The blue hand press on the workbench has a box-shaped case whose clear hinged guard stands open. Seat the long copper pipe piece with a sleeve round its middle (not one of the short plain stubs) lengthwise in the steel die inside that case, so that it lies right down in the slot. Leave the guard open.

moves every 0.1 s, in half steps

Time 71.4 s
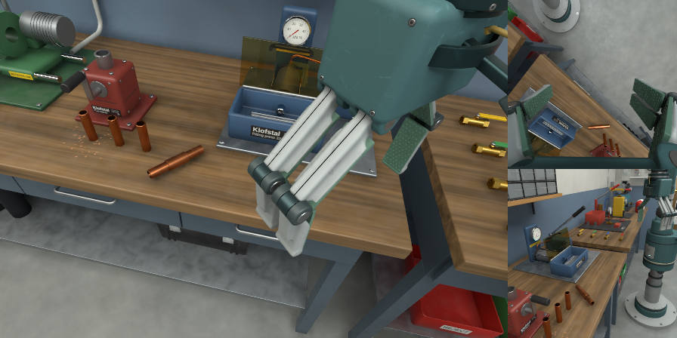C546 R527563302500600500417500444164e670432257

R500500500500500500460
R492504510500504500460
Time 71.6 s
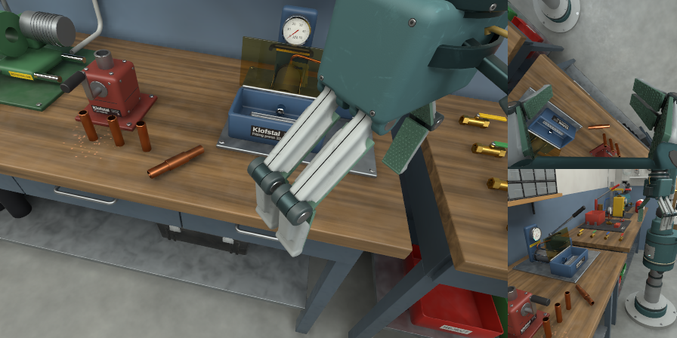C546 R527563302500600500417500445164e670432257

R477510525500512500460
R461516545500522500500
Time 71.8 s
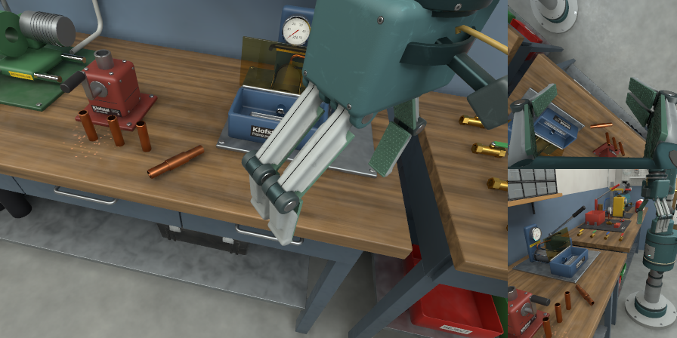C546 R524565306500600500413500450141e667432258

R448522559500530500460
R439526566500536500460
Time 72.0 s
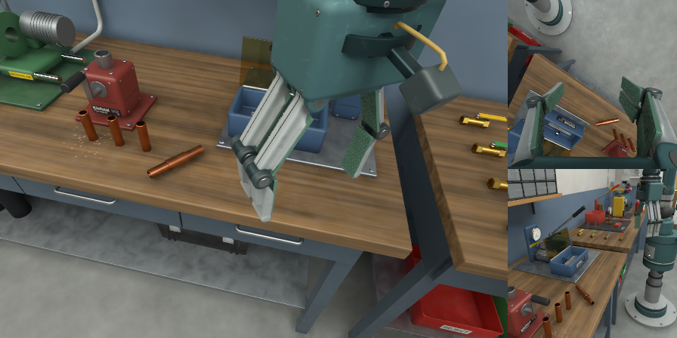C546 R518568313500600499408500461124e660434261

R438526568502538501460
R438526568502538501460
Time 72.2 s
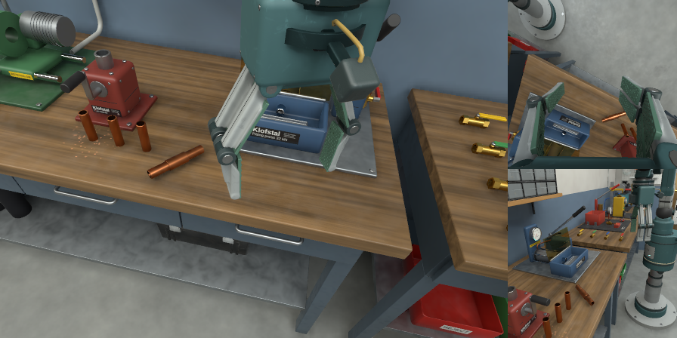C546 R511570320501600499403501476117e651437266

R438526568501536503460
R438528570503536503460
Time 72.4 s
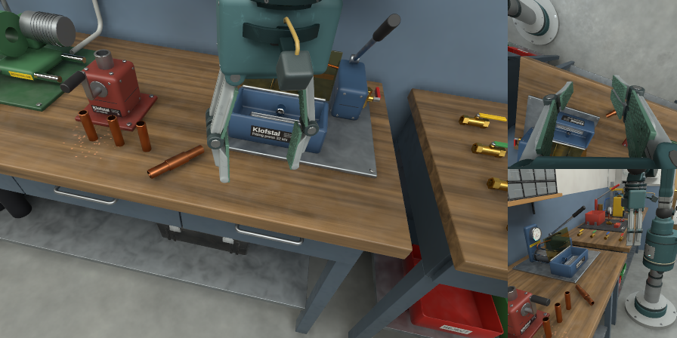C546 R504573328501600499401501489077e643440270

R440526569504538501473
R438528570504538501500
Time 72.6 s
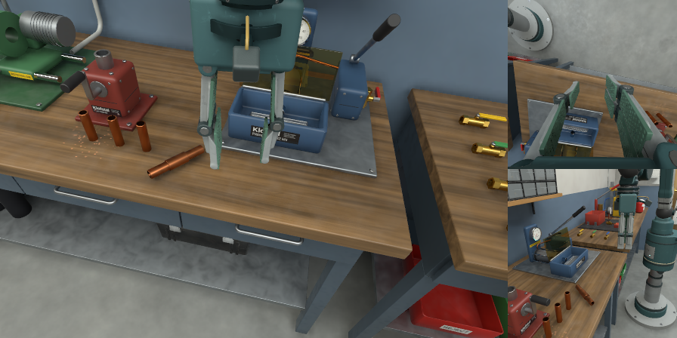C546 R497576336501600499400501504061e636444275

R438528568501538503500
R439530566503538503500
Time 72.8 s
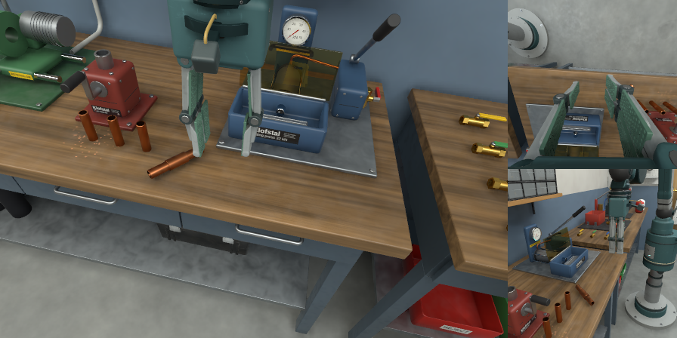C546 R491580343501600499402501519060e628449280

R440532569504538501500
R441532567503538503500
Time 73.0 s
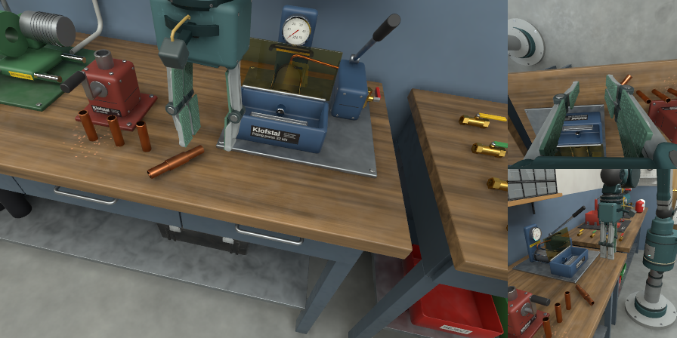C546 R484583351501600499406502533061e621454284

R439534566503538503500
R440536564503536503500
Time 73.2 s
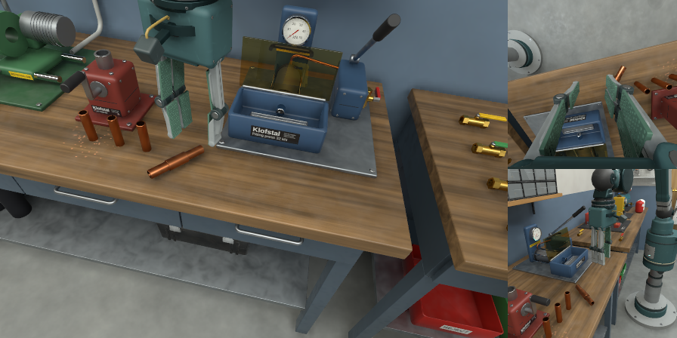C546 R478587358501600499412501547061e615460289

R442540565503536503500
R444544564501538503500
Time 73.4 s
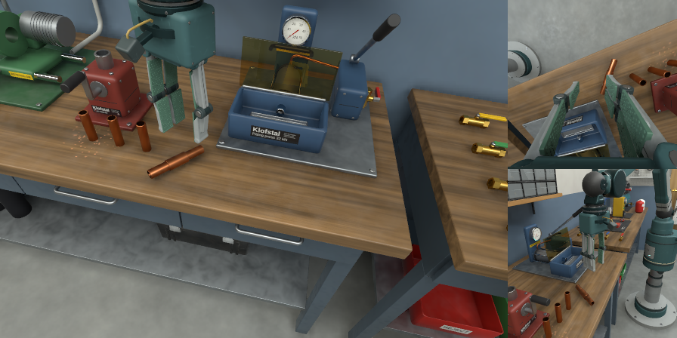C546 R472591366501600499419501559060e608466294

R447552558501538503500
R455558547504532501500
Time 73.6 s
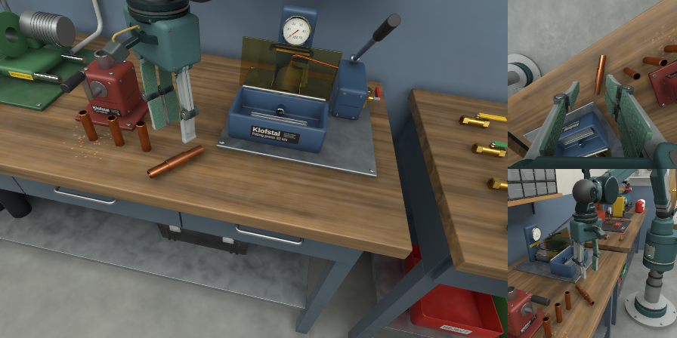C546 R466598372501600499428502570061e602474299

R470560533504522501500
R482552519503512503500
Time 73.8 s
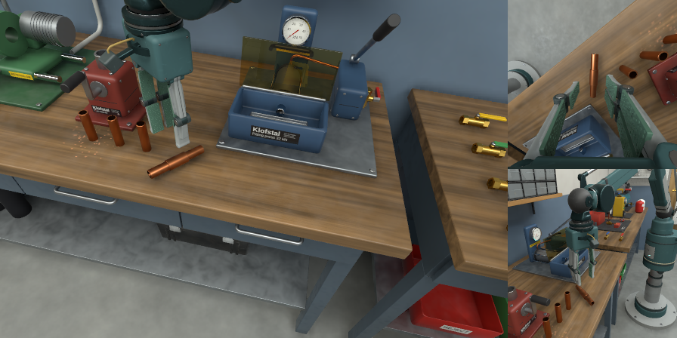C546 R463604375501600499433502575061e597480302

R493538508
R500520500
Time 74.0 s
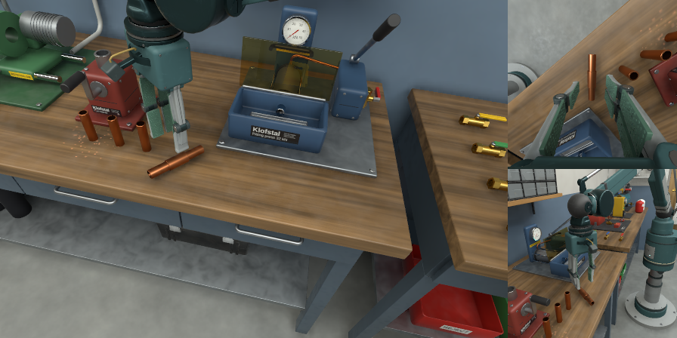C546 R463607375501600499434501575061e596482303

hold
hold
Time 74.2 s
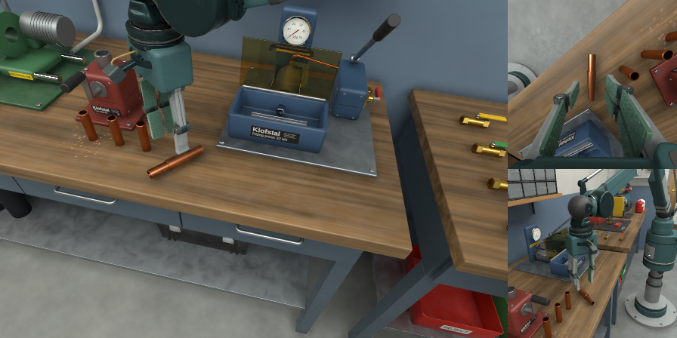C546 R463608376500600500434500575061e596482303

hold
R498504499500500500486
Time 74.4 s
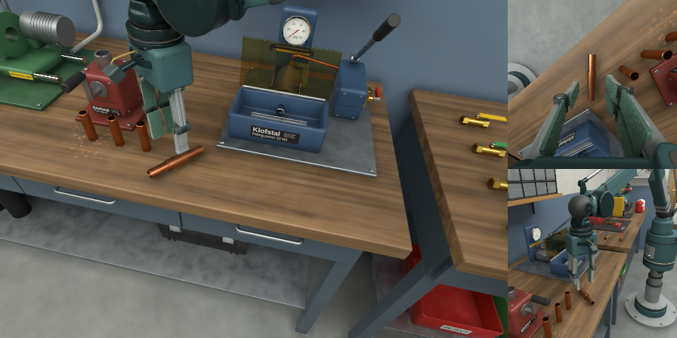C546 R463608376500600500434500575061e596481303

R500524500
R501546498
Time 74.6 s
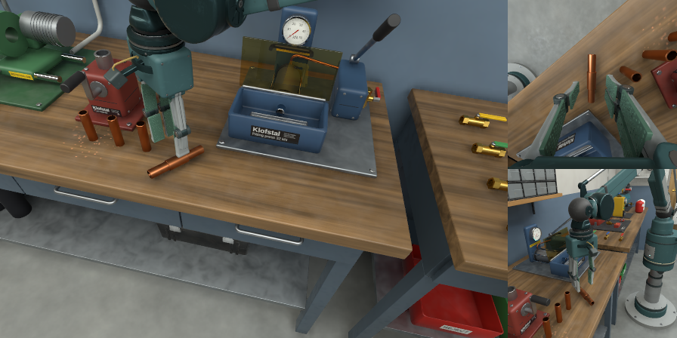C546 R463612376500600500434500575061e595482303

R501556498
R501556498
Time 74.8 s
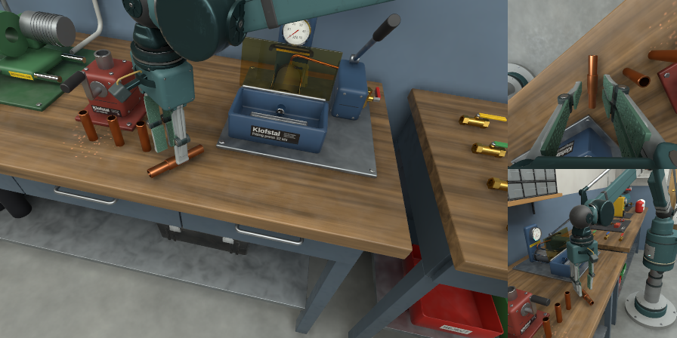C546 R463618375500600500434500575046e594484304

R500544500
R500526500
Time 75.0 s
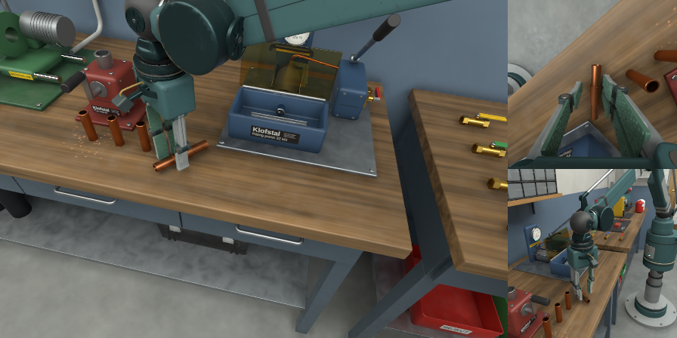C546 R463623375500600500434500575047e593486304

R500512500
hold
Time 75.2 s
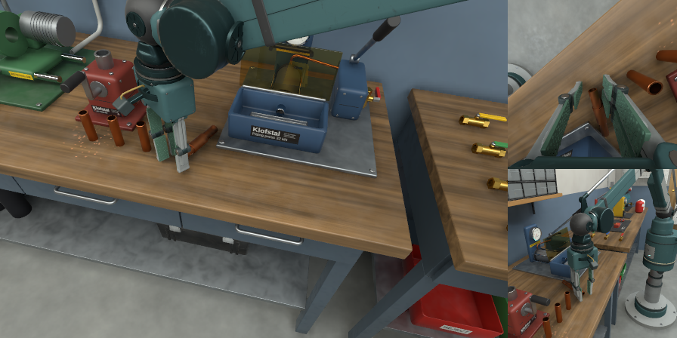C546 R463624375500600500434500575047e592487305

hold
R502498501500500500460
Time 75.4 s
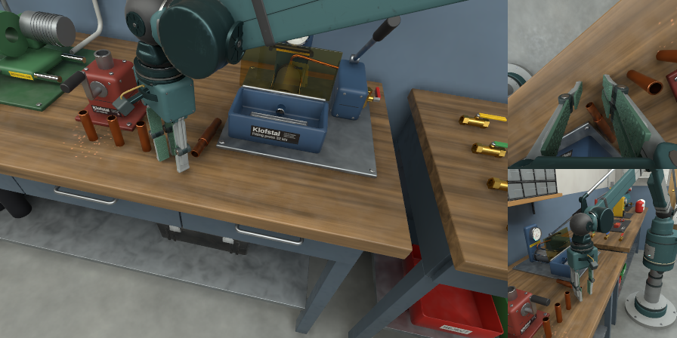C546 R463624375500600500434500575047e592487305

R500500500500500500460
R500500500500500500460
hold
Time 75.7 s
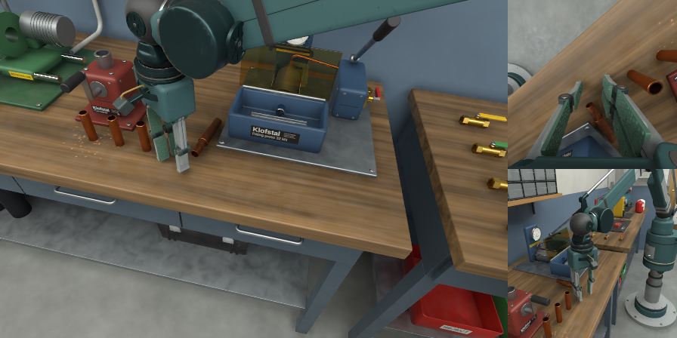C546 R463624375500600500434500575047e592487305

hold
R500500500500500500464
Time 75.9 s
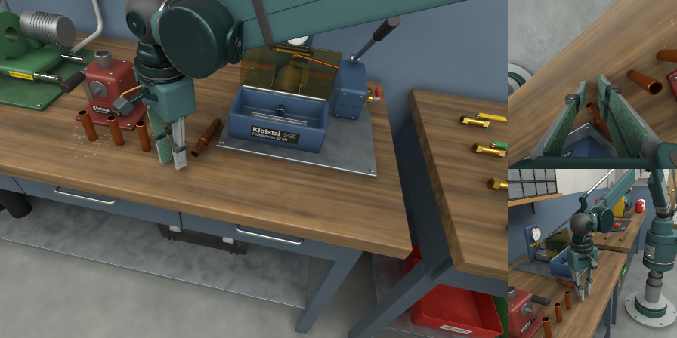C546 R463624375500600500434500575026e592487305

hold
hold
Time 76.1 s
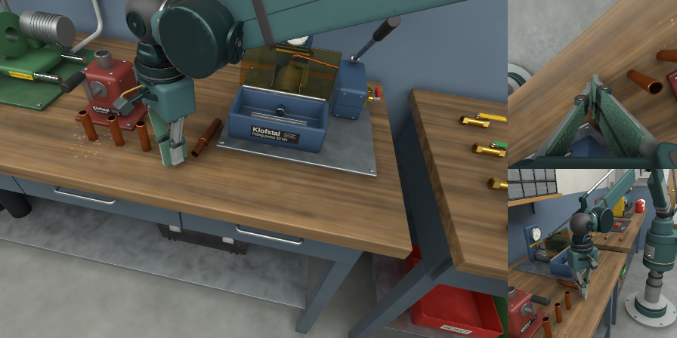C546 R463624375500600500434500575000e592487305

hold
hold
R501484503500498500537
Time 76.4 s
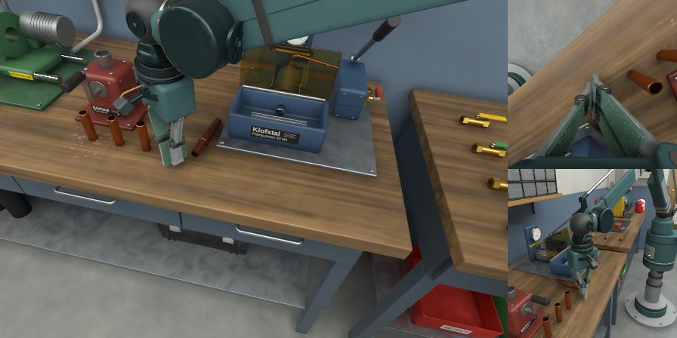C546 R463624375500600500434500575000e592487305

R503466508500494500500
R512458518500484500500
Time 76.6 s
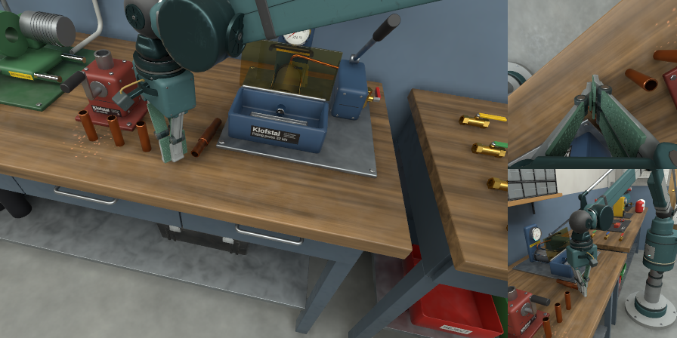C546 R463620376500600500432500574000e593485305

R517460526500472500500
R525466536500466500500
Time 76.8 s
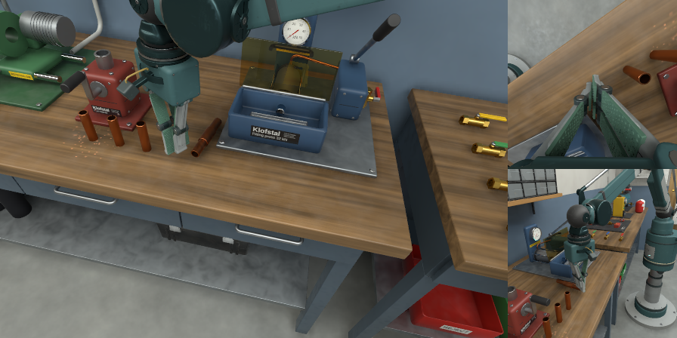C546 R465615379500600500425500566007e595484305

R527474541500464500500
R531484547500466500500
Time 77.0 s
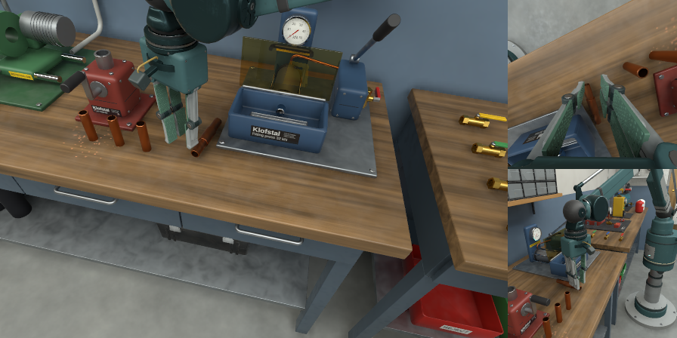C546 R468612383500600500417500555037e597482307

R532490549500466500500
R531496547500468500500
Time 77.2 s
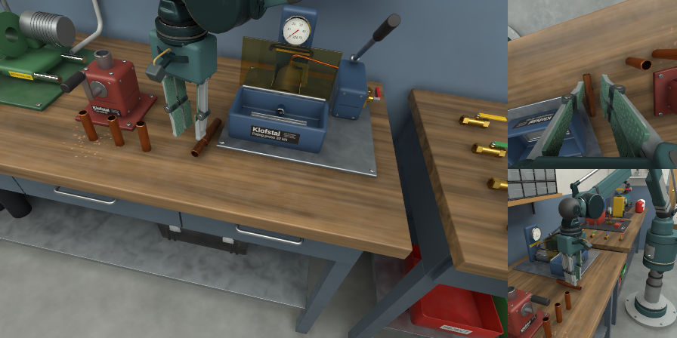C546 R472611389500600500410500544037e599482309

R528502543500474500500
R523506535502484501500
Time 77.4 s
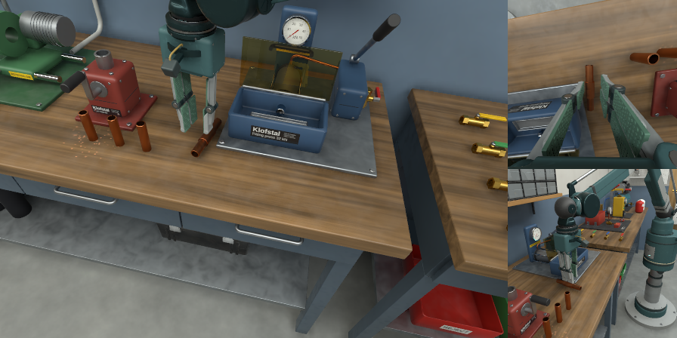C546 R475611394500600499406500534037e601482311

R516508526
R509504514
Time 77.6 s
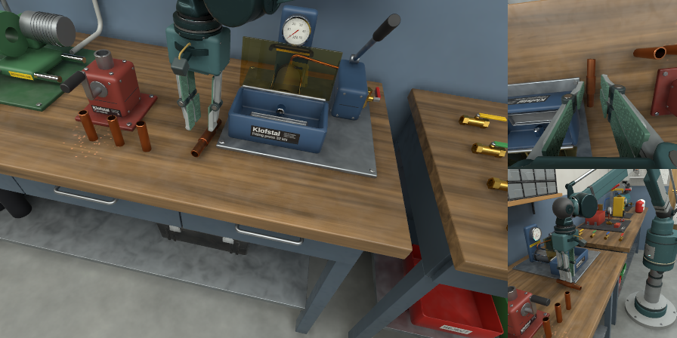C546 R477612396499600500405499531037e602482312

hold
R501500498501500498500
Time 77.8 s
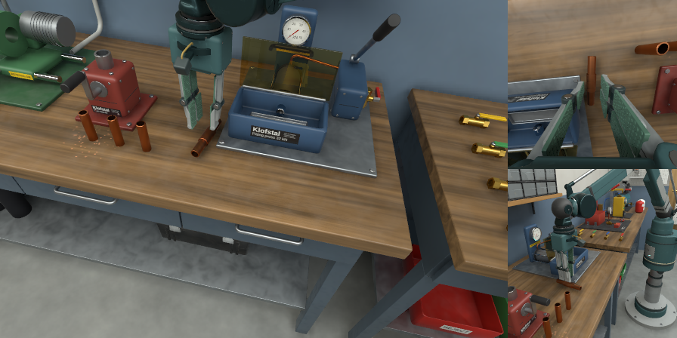C546 R477612397499600500405499532037e602482313

hold
R498504499
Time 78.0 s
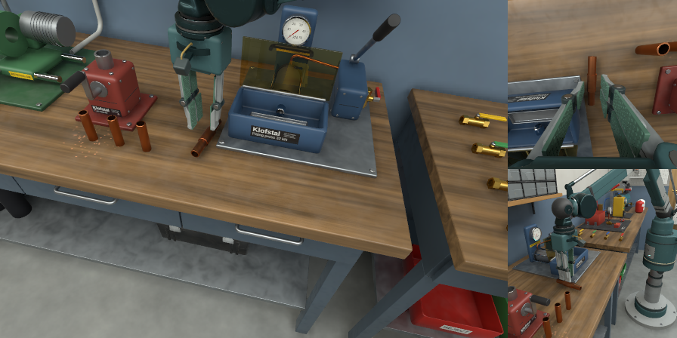C546 R477612397500600500405500531037e602482313

R498516499
R500532500500502500500
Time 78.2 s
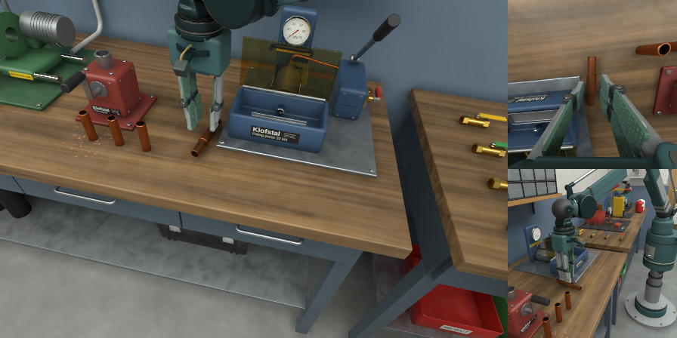C546 R477614397500600500405500531037e601482313

R500542500
R499542502
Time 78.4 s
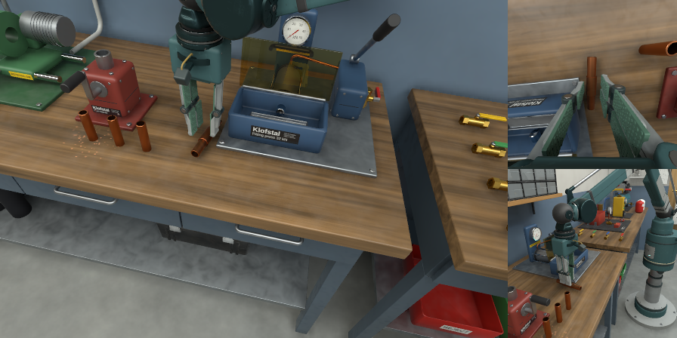C546 R477617397500600500405500532037e600484314

R500532500
R500520500
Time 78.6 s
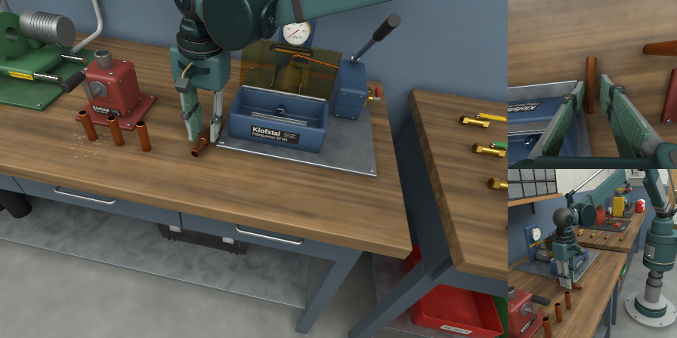C546 R477622397500600500405500532037e599486314

hold
R500502500
